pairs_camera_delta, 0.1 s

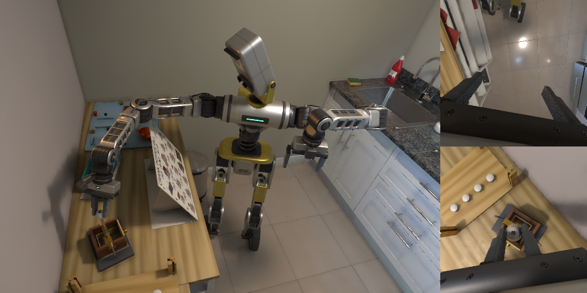R -415 229 964, -16 95 26, -97 -20 10, 28. L 299 72 1026, -8 75 65, 99 13 -2, 110. Base. Camera 1047, 8 -75 -66

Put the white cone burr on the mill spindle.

R: position x=+0 y=+8 z=+8 grip=-28 | L: position x=+0 y=+0 z=+0 | base forward=+0 left=+0 turn_left=+0.0
